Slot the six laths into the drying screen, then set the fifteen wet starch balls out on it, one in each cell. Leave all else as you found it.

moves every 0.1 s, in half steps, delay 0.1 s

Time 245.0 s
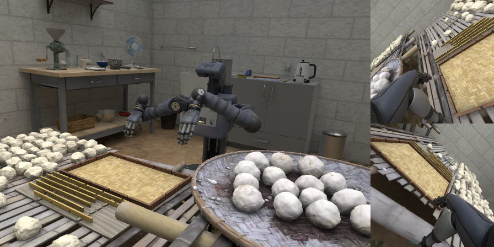C514 R432624665500600500460500408096t515488623i521606624m504606625r487607622l472604602e425619753 L506597568500600500540500592096t515512623i521394624m504394625r487393622l472396602e589583596

hold
E509501
E531504
E563508
E596513
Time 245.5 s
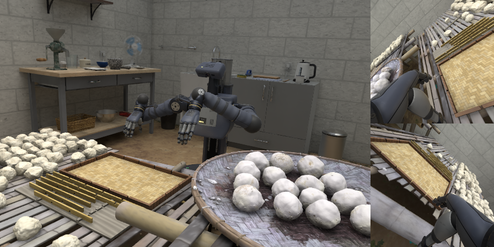C514 R432624665500600500460500408096t515488623i521606624m504606625r487607622l472604602e425619753 L506597568500600500540500592096t515512623i521394624m504394625r487393622l472396602e589583596

E623516
E641518
E646519
E639518
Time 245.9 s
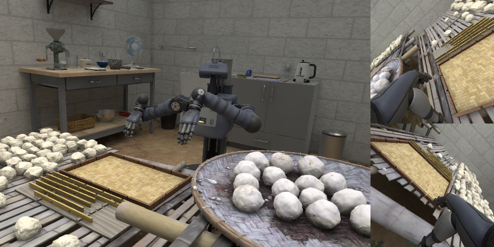C514 R432624665500600500460500408096t515488623i521606624m504606625r487607622l472604602e425619753 L506597568500600500540500592096t515512623i521394624m504394625r487393622l472396602e589583596

E620516
E590512
E554507
hold
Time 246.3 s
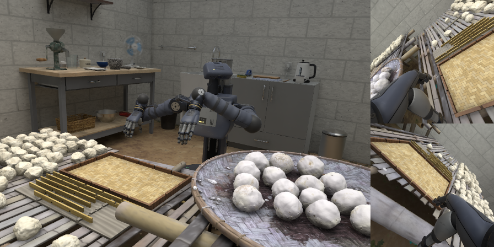C514 R432624665500600500460500408096t515488623i521606624m504606625r487607622l472604602e425619753 L506597568500600500540500592096t515512623i521394624m504394625r487393622l472396602e589583596

hold
hold
hold
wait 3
R500494500 L500494500
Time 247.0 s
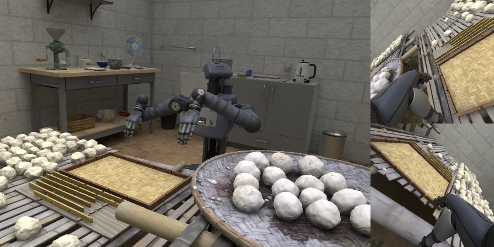C514 R432624665500600500460500408096t515488623i521606624m504606625r487607622l472604602e425619753 L506597568500600500540500592096t515512623i521394624m504394625r487393622l472396602e589583596

R500484500e500484500 L500484500e500484500
R500472500e502472501 L500472500e500472500
R500462500e502462501 L502462501e500462500
R502456501e498456499 L502456501e500456500
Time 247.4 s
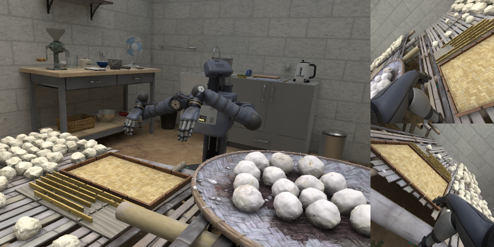C514 R432620665500600500460500408096t515488623i521606624m504606625r487607622l472604602e425616753 L506593568500600500540500592096t515512623i521394624m504394625r487393622l472396602e589579596

R500450500e495452497 L500450500e497454501
R500454500e496456498 L500454500e497458501
R500458500e500460500 L500458500e500460500
R500456500e500458500 L500456500e500456500
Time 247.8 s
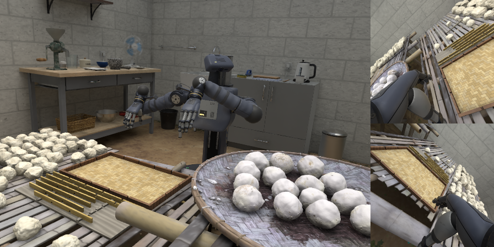C514 R432610665500600500460500408096t515488623i521606624m504606625r487607622l472604602e424606753 L506583568500600500540500592096t515512623i521394624m504394625r487393622l472396602e589570596

R500456500e500456500 L500456500e500456500
R502458501e500456500 L500456500e500456500
R500460500e502460501 L500460500e500460500
R500456500e500456500 L500456500e500456500
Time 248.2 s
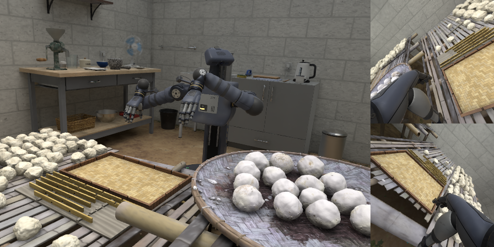C514 R432600665500600500460500408096t515488623i521606624m504606625r487607622l472604602e424596753 L506573568500600500540500592096t515512623i521394624m504394625r487393622l472396602e589561596

R500458500e502458501 L500458500e500458500
R500456500e500456500 L500456500e500456500
R500458500e500458500 L499458502e500458500
R500458500e500460500 L500460500e500458500
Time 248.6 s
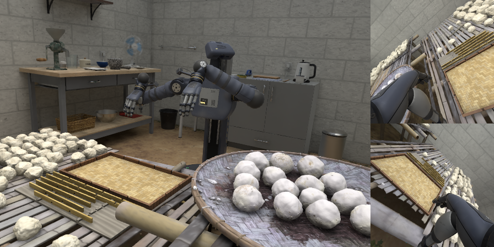C514 R432591665500600500460500408096t515488623i521606624m504606625r487607622l472604602e424587753 L506564568500600500540500592096t515512623i521394624m504394625r487393622l472396602e589551596

R502460501e500460500 L502460501e500460500
R502460501e500460500 L502460501e500460500
R500460500e500460500 L500458500e500460500
R500460500e500460500 L500460500e500460500
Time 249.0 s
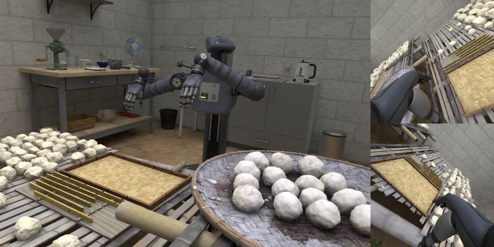C514 R432582665500600500460500408096t515488623i521606624m504606625r487607622l472604602e424578753 L506555569500600500540500592096t515512623i521394624m504394625r487393622l472396602e589542596

R500464500e502464501 L500464500e500462500
R500472500e505470503 L500472500e503466499
R500482500e505480503 L500482500e503478499
hold
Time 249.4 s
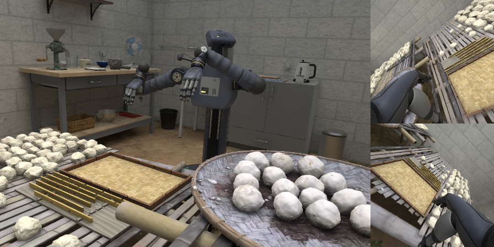C514 R432575665500600500460500408096t515488623i521606624m504606625r487607622l472604602e425570753 L506548568500600500540500592096t515512623i521394624m504394625r487393622l472396602e589534596

hold
hold
hold
hold
B499500499
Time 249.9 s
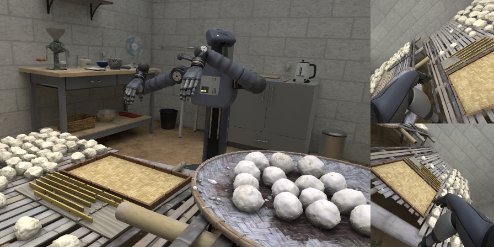C514 R432575665500600500460500408096t515488623i521606624m504606625r487607622l472604602e425570753 L506548568500600500540500592096t515512623i521394624m504394625r487393622l472396602e589533596

B493500494
B483500486
B472501476
R501496507 L501494507 B461501466
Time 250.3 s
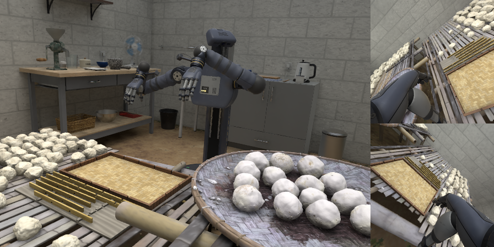C514 R432575669500600500459500409096t515488623i521606624m504606625r487607622l472604602e427569758 L504548571500600500541500591096t515512623i521394624m504394625r487393622l472396602e588533598

B452502459
B444502453
L501498503 B439503448
B435503446
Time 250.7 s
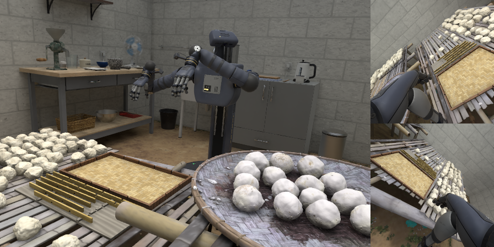C514 R436575702500600500448500415096t515488623i521606624m504606625r487607622l472604602e442570791 L496548597500600500552500586096t515512623i521394624m504394625r487393622l472396602e583533613

R501498502 L499498502 B434503444
B434503445
B436503446
B441503450
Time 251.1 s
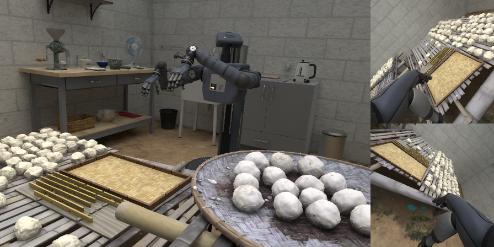C514 R449574748500600500435500424096t515488623i521606624m504606625r487607622l472604602e469570833 L490548633500600500565500576096t515512623i521394624m504394625r487393622l472396602e578533634

B448503456
B456502463
L500502496 B465501473
R500500496 B475501481
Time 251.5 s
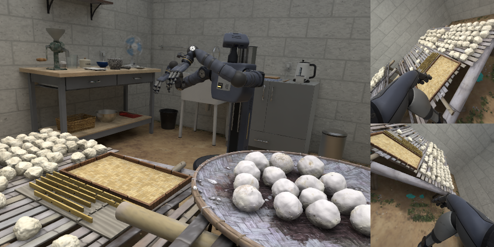C514 R465574783500600500425500434096t515488623i521606624m504606625r487607622l472604602e497570865 L490547664500600500575500566096t515512623i521394624m504394625r487393622l472396602e577533652

B487501489
R498502494 L498502496 B499501495
R496502494 L498504494 B511501492
B522500482
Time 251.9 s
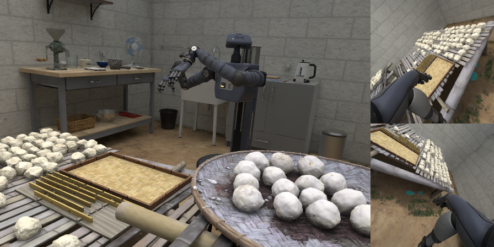C514 R471574792500600500422500437096t515488623i521606624m504606625r487607622l472604602e505570873 L491547672500600500578500563096t515512623i521394624m504394625r487393622l472396602e578533657

B532500469
R496502502 L494502502 B541499461
B550498454
B558497449
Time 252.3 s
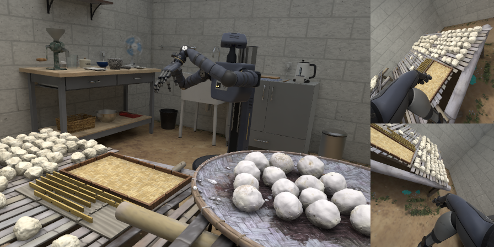C514 R461574793500600500418500443096t515488623i521606624m504606625r487607622l472604602e502569871 L474547672500600500582500557096t515512623i521394624m504394625r487393622l472396602e559533651

R498502500 L498500500 B563497447
B565497445
R500500502 L498500502 B566496443
B566496443
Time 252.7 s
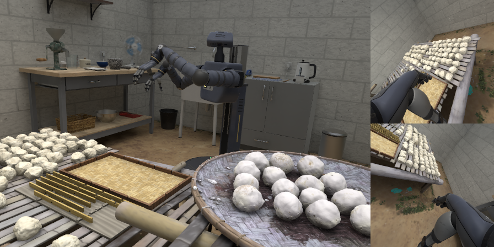C514 R443574799500600500410500456096t515488623i521606624m504606625r487607622l472604602e495570871 L437548678500600500590500544096t515512623i521394624m504394625r487393622l472396602e518533645

B564496447
B559497452
B553497457
L504496500 B545498464
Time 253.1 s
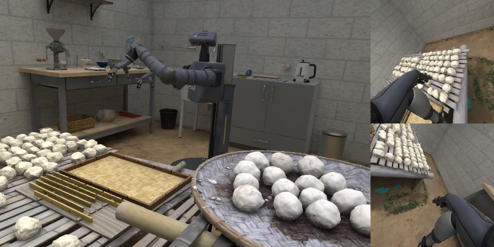C514 R425575809500600500404500471096t515488623i521606624m504606625r487607622l472604602e489570871 L399548691500600500596500529096t515512623i521394624m504394625r487393622l472396602e474533645

R502498499 B535498472
L504498498 B525499481
B514499490
R504498498 L505496497 B506499499
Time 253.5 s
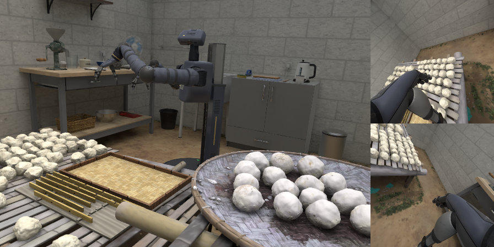C514 R416575816500600500402500480096t515488623i521606624m504606625r487607622l472604602e485570872 L378548700500600500598500520096t515512623i521394624m504394625r487393622l472396602e449533647

B508499508
B518500518
B530500529
R491502496 L492508493 B540501539
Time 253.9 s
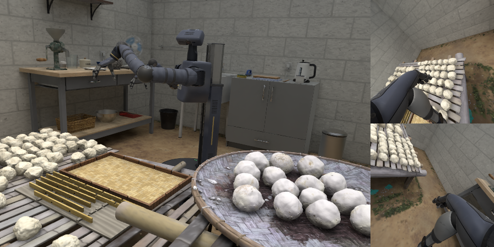C514 R411574813499600500402499479096t515488623i521606624m504606625r487607622l472604602e478570870 L376547697499600500598501521096t515512623i521394624m504394625r487393622l472396602e446533645

B548502548
B555502555
B560503558
R497502499 L499502498 B565504563
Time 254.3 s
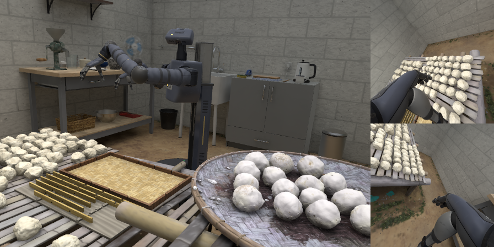C514 R383574792500600500406500466096t515488623i521606624m504606625r487607622l472604602e442569858 L364547672500600500594500534096t515512623i521394624m504394625r487393622l472396602e441533630

B567504565
B568504564
B566504563
B563504561
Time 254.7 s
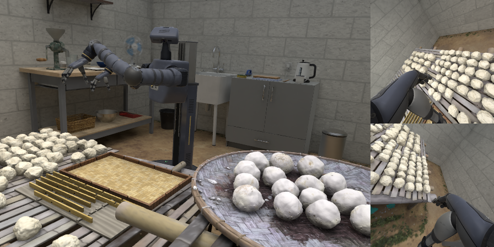C514 R349575756500600500414500449096t515488623i521606624m504606625r487607622l472604602e395569832 L353548635500600500586500551096t515512623i521394624m504394625r487393622l472396602e436533608

B558504556
B552503549
B545502540
B536502532
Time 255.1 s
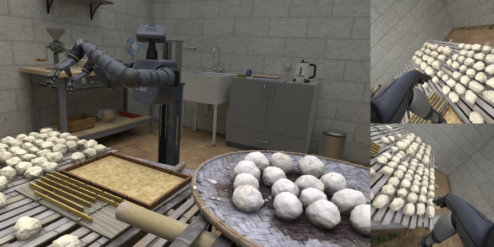C514 R325575718500600500424500435096t515488623i521606624m504606625r487607622l472604602e357569801 L350548599500600500576500565096t515512623i521394624m504394625r487393622l472396602e437533588

L500496504 B526501524
R504498502 B515501513
R504498506 L502496506
hold
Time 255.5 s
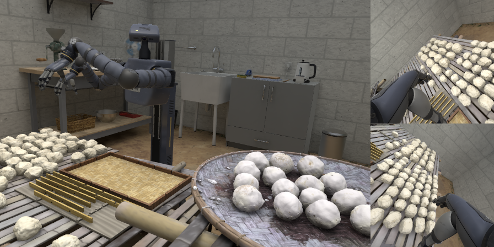C514 R316575700500600500429500429096t515488623i521606624m504606625r487607622l472604602e342569785 L349548583500600500571500571096t515512623i521394624m504394625r487393622l472396602e437533579

hold
hold
hold
hold
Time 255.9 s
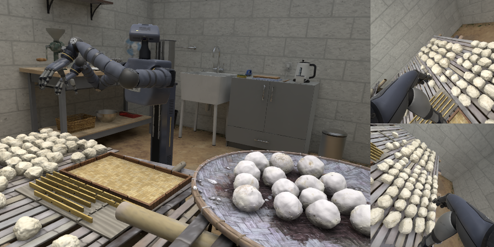C514 R316574701500600500429500429096t515488623i521606624m504606625r487607622l472604602e343570786 L349548584500600500571500571096t515512623i521394624m504394625r487393622l472396602e437533579

hold
B500500500
Lr500504501
Li501500500m501500500r500524499l501512505
